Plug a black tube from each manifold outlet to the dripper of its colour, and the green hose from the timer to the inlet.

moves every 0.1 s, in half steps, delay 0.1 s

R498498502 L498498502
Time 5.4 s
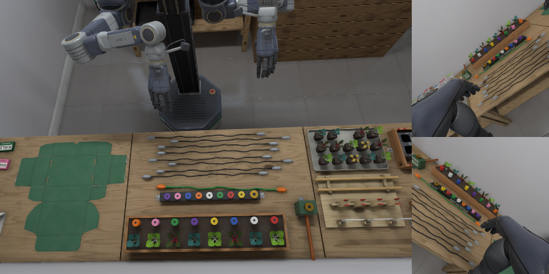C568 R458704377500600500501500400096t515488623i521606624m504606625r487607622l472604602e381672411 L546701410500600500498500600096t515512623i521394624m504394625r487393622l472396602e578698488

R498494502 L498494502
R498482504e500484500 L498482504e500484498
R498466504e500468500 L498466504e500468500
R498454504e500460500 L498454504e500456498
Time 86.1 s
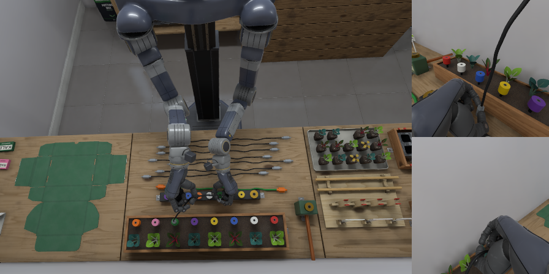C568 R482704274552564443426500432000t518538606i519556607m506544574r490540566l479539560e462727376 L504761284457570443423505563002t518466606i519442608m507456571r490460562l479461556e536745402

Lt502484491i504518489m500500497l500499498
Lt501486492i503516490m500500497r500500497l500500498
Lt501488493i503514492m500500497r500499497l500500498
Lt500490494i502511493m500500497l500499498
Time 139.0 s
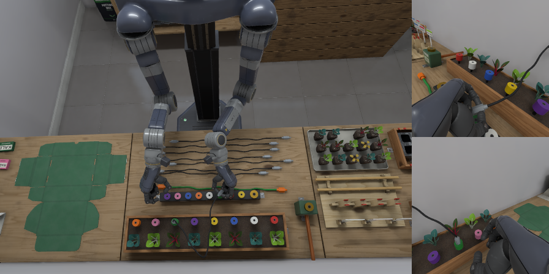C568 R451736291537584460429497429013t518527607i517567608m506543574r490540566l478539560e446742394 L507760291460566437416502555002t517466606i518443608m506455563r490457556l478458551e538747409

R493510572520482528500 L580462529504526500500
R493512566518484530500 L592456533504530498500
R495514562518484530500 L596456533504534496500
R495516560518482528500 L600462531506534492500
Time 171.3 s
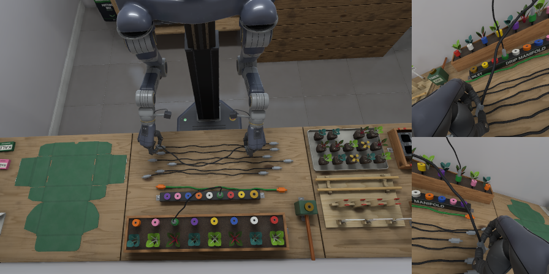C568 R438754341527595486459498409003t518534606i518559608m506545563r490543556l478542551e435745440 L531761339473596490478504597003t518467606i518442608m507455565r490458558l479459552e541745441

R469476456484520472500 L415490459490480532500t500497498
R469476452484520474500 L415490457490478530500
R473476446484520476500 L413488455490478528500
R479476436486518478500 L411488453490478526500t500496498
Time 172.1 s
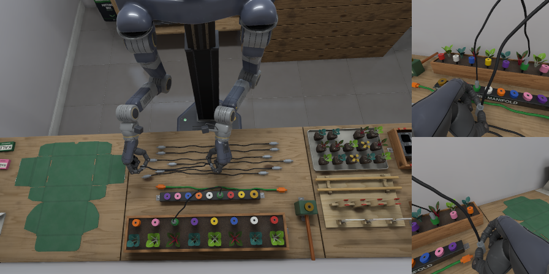C568 R429743311551574457435500424003t518534606i518559608m506545563r490543556l478542551e438747416 L491756317445576464448503585003t518467606i518442608m507455565r490458558l479459552e542747419

R519480400492510492500t500507497i501494497e513488414 L423486451492480510500
R525482400494508494500t501508496i502493496 L431488451494482506500
R529490400496506496500t501509496i502492496 L435492451494484504500
R529496398496504498500t501510495i502491495 L435500453496484504500
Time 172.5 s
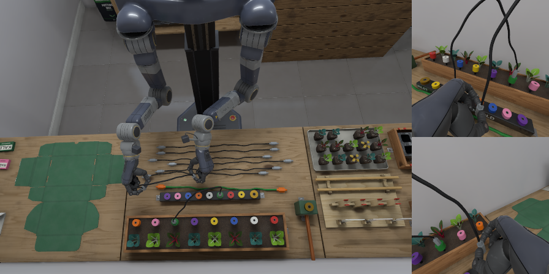C568 R433740291553569451431501427003t518534606i518559608m506545563r490543556l478542551e440745402 L476753306446570454437503578003t518467606i518442608m507455565r490458558l479459552e537746405

R529506404496504498500t501511494i501490494 L437510453496486504500i501505497r500500499
R529520412496504498500 L445524455496488504500
R525532432 L458534463496492502500i501506497m500500499l500499499
R519536458498502500500 L474536476498496502500t500494497i501507496r500499499
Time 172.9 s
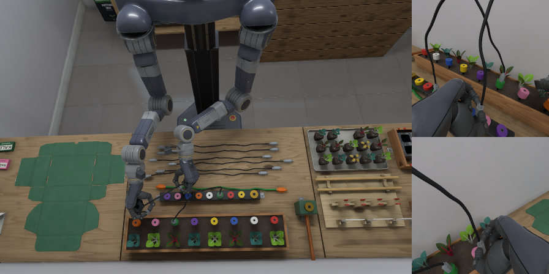C568 R439741269553566448429501429003t518534606i518559608m506545563r490543556l478542551e443739387 L462756295450567446429504571003t518467606i518442608m507455565r490458558l479459552e527740392

R512528482 L488528488t501493497i502508496
R506512496t501510495i502491495 L498512496t500494497i501507496m500500499r500499499
Rt500506497i501494497 Lt500497499i501505498
Rt500505498i501495498
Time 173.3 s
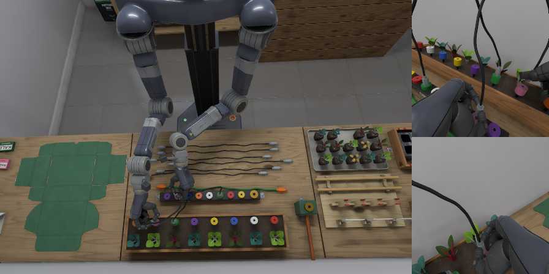C568 R442747263553566447429501430003t518534606i518559608m506545563r490543556l478542551e443738384 L458762291450567445428504569003t518467606i518442608m507455563r490457557l478458551e524738388

hold
Lt500496498m500500501r500501500
hold
Li501504498r500501501l500501501
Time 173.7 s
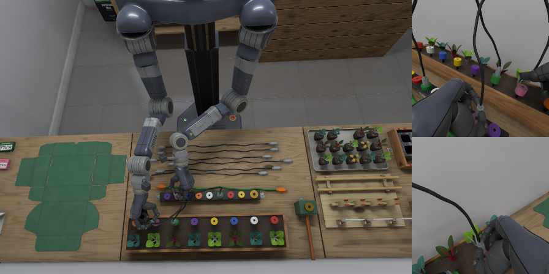C568 R441747263553566447429501430003t518534607i518559608m506545563r490543556l478542551e443738384 L458762291450567445428504569003t518467607i518442608m507455564r490457557l478458551e524738388

R502498504 Lt500497498m500500501
hold
Lr500500501l501500501
hold
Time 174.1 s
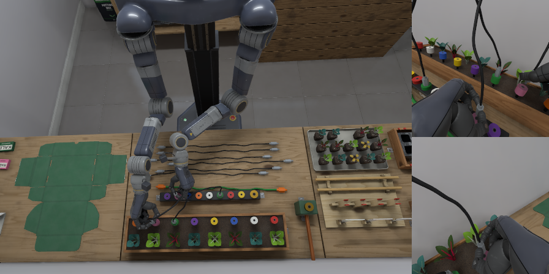C568 R442747263553566447429501430003t518534607i518559608m506545563r490543556l478542551e443738384 L458762291450567445428504569003t518467607i519442608m507455565r490458558l478459552e524738388

hold
R504502502498500504500 L502502502504500496500
R504504504496500508500 L504504500508500492500
R504508504 L504506500
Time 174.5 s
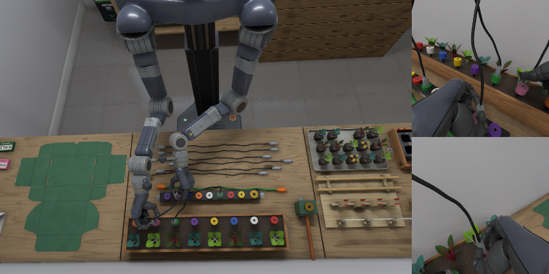C568 R442748263552566446429498430003t518534607i518559608m506545563r490543556l478542551e443738384 L458762291451569446428504569003t518467607i519442608m507455565r490458558l479459553e524737388

R502508502 L502508502502500498500
R502508502500500502500 L502510502
R502508502 L502508502
R502510502 L502508502
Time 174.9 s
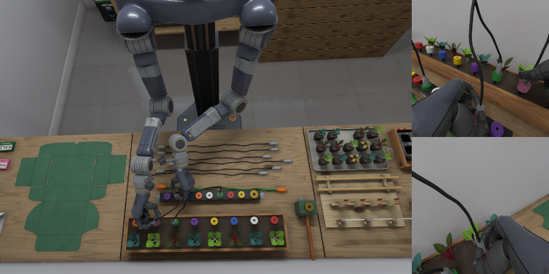C568 R442750263550567446429496430003t518534607i518559608m506545563r490543556l478542551e443739386 L458765290453571447428504570003t518467607i519442608m507455565r490458558l479459553e523737387

R502508502 L502508502
hold
Rt501506497i501494497
Rt501507497 L500502502
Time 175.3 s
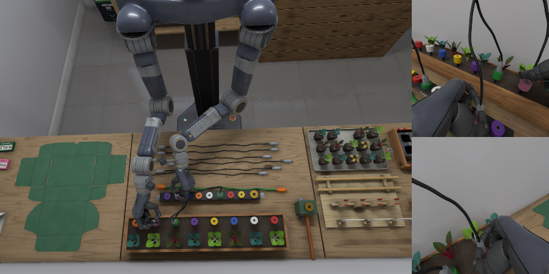C568 R442751263550567445429496430003t518534606i518559608m506545563r490543556l478542551e443739386 L459765290453570447428504569003t518467606i519442608m507455565r490458558l479459553e523737387

Rt501508496i501492496 Lt500496498
Rt501510495i502491495 Li500505497r500500499l500500499
Rt501511495i502490495 Lt500494498i501507497m500500499r500499498l500499499
Rt501512494i502489494 Lt500493497i501508496
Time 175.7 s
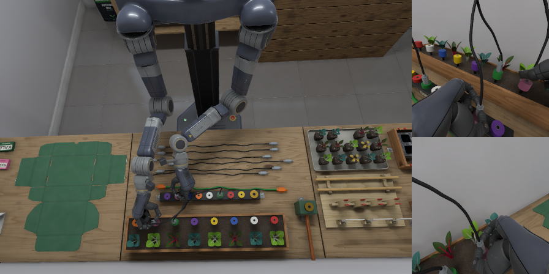C568 R442751263550567445429496430003t519534606i519558608m506545563r490543556l478542551e443739386 L459766290453570447428504569003t518467606i518442608m507455565r490458558l479459552e523737387

Lm500500498l500499499
Rt501515492i503486492l500500501 Lt501488494i502512493m500500499
R502502504t502523486i505480486m500500501r500499501 L500500502500500498500t502480488i504519487m500500501l500501500
R502502504500500498500t503526483i506477483 L500500502502500498500t503475483i506523482m500500501
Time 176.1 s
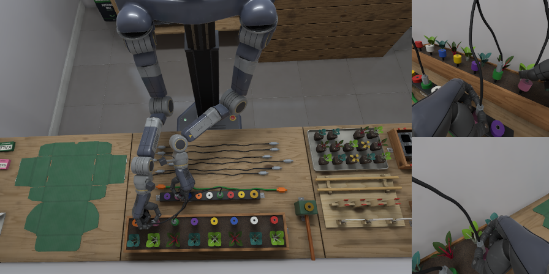C568 R442751263550567445429496430003t519534606i518558608m506545563r490543556l478542551e443739386 L459766290453571447428504569003t518467606i518442608m507455563r490457557l478458551e523737387

R502502504 L498500502502500498500
R502504504498500498500t503526482m500500499r500501499 L498502502502500498500t503474483i506524482m500500499l500499500
hold
R502506504l501500499
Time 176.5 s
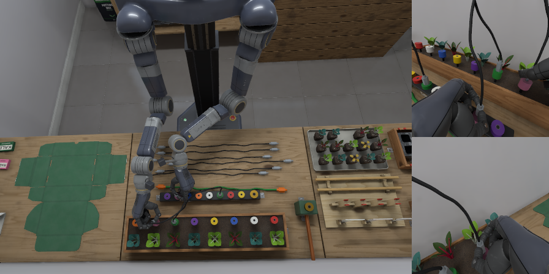C568 R442751263551566444429496430003t519534607i518559608m506545563r490543556l478542551e443739386 L458766290454572448428504569003t518466607i518442608m507455564r490457557l478458551e522736387

R502510504502500500500 L500508502
R502514504 L500512502
R504520504 L500518504
R504522504 L502520504
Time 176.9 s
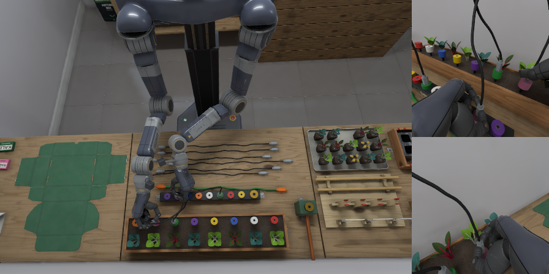C568 R441751263551566444429496430002t520535607i518559608m506545562r490543556l478542551e443739386 L458766290454572448428504569002t518466607i518442608m507455563r490457557l478458551e522736387

R504522504 L500518504
hold
hold
R502510504t499519488i504482488 L500510502t501481488i504518488
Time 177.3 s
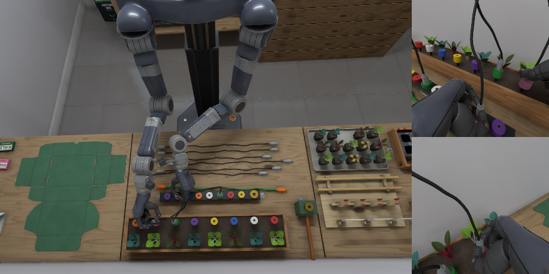C568 R441752263551565444429495430002t521535607i518559608m506545562r490543556l478542551e443739387 L459767290454572448428505569002t519466607i518442608m507455563r490457557l478458551e522736387

R502504504t499506497i501494497 L500504502t500494497i501506497
R502502502t500499500i500501500 L500500502t500501500i500499500
R502500502t500497500i500502500 L500498502t500502500i500498500
Rt500496500i499504500 Lt500504500i500496500
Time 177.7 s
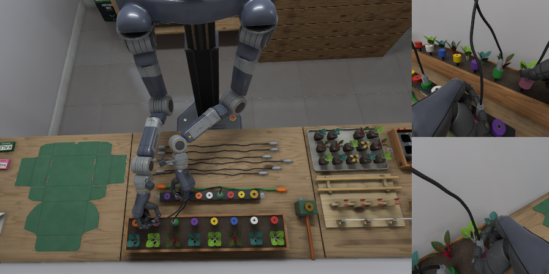C568 R441752263551566445429496430004t522534607i518560608m506545562r490543556l478542551e443739386 L459767290454572448428504570004t520467607i518441608m507455563r490457557l478458551e522736387

R504496500 L500496502t500504500
R504486500504500500500m500500501 L500486502500498504500t500502500
R504478500508500502500t498499500i500501500m500499505r500499502l500499501 L500478502500498506500t499500500i499498500m500501504r500502503l500501501
R504474500508500504500t497499500m500498507r500498506l501498505 L502476502500500506500m500500506r500501503l501503503
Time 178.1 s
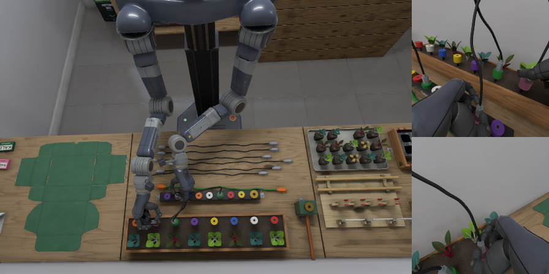C568 R442750263551568447429498430008t521531607i518563608m506545564r490543556l478542551e444738385 L458764290453571448428502569009t519471607i518438608m507456564r490457557l478458552e522736387

R504478502508500502500m500498508r500498504l500498504 L502480502500500506500t498499499m500500506r500502507l500501503
R502486502t498500500m500500506r500498506l501499506 L502488502t499499500m500500506l501501505
R500496502502500500500m500501504r500499505 Lm499501505r500500504
Rm500500502r500499505l501500504 Lr500500502l501501504
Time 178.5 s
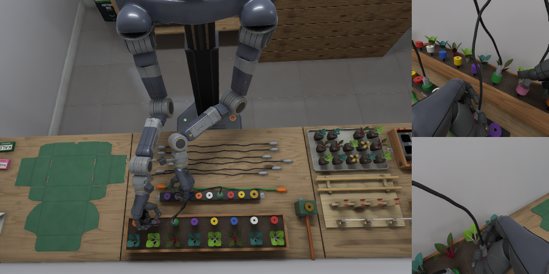C568 R442748263550571450429500430008t518530606i518564608m506543572r490541562l479539556e444737382 L458762290451570448428500569008t518470606i518436608m507456571r490459563l478460556e523737387

Rm500500502r500500502l500500502 Lr500500502
R502498502r500500501 Lm500500501
Ll500500501
R504498502
R504498502
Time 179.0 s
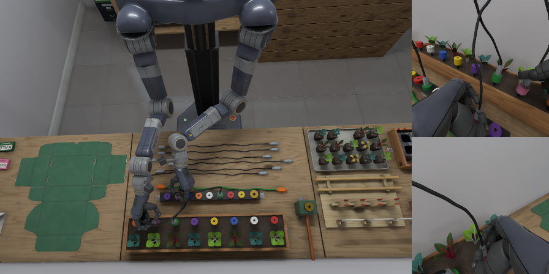C568 R442748263550571450429501430008t518531607i518564608m506543574r490540566l479539559e444737382 L458762290451570448428500569008t518469607i518436608m506457574r490459566l479461559e523737387

R504498502
hold
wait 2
R498498502t499505500i500495500 Lt500495499i501505500
R496498502 L502500500
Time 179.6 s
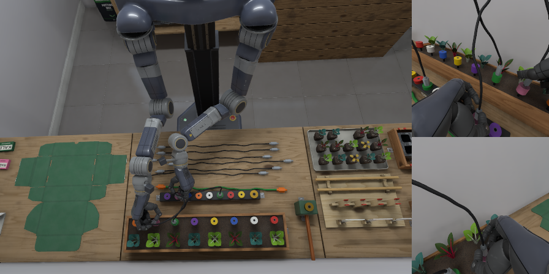C568 R443748263550571450429501430008t518531607i518564608m506543574r490540566l479539559e444737382 L458762290451570448428500569008t518469607i518436608m506457574r490459566l479461559e523737387

R496498502t500504500i501495500 Li501505500
R496498502 Li500503500
R498502504t500501500i500498500 L502502502
R500506504i500499500 L502506504t500499500
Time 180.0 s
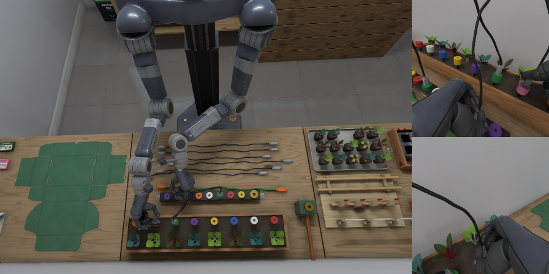C568 R441748263550571450429501430000t518536607i519558608m506543574r490540566l479539559e444737382 L458762290451570448428500569000t518464606i519442608m506457574r490459566l479461559e523737387

R502508502t500502498i500495498m500500499 L502508504t500499499i501505498l500500499
R502510502t501507496i502491495m500500497r500500497l500500498 L502510502t499500501i500501500l501500500
R500510502t500507496i502490495l501500497 Lt499499499i500503498
Rt500505497i501492496m500500497r500500497 Lt500494498i501507497m500500497r500500497l500500498
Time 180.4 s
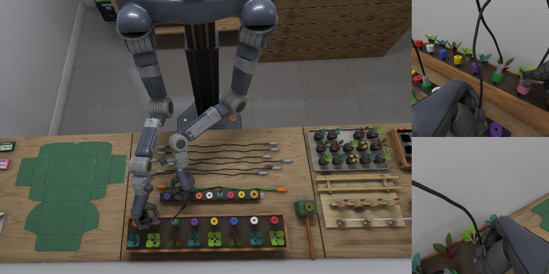C568 R441748263550570449429500430000t519537605i519556607m506543572r490540564l478539558e444737383 L458763290451570448428501569000t518464605i519444607m506457574r490459566l479461559e523737387

Rt500505498i501493497m500500497r500500497l501501498 Lt500492496i501509496l500500497
Rt500504498i501494497m500500497r500500497l501500498 Lt500493497i501508496m500500497
Rt500504499i501495498m500500497l500500498 Li501507497m500500497r500500497l501499498
Rt499503499i500496498m500500497r500500497l500500498 Lt500494498i501506497m500500497l501499498
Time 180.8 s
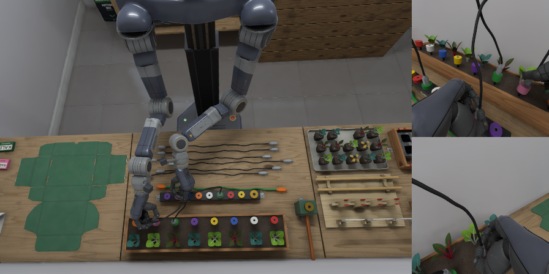C568 R441748263550570449429500430000t519536605i519555607m506543569r490540561l479540555e444737382 L458763290451570448428501569000t518464605i519444607m506457571r490459563l479461557e523737387

Rt499502500i500497499m500500497l500500498 Lt500495498i501505498m500500497r500500497l500500498
Rt499501500m500501498r500501499l500501499 Lt500496499m500500497r499500497l500500498
R502510504i500498499m500501500r499502500 L502510502t500497499i501504498m500500497l500500498
R502516504i500498500m500500502r499501501l500500501 L502516504m500500497r500499497l500499498
